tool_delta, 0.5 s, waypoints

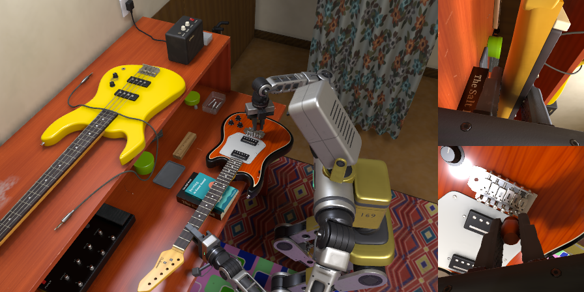R 129 1258 1280, -3 100 -5, 97 4 22, 19. L -140 1283 800, -68 1 73, 4 -100 5, 22. Base. Camera 1368, -2 73 68, 100 3 0

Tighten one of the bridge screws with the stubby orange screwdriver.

R500500504499500638481 L500497500501500499478 B500500500
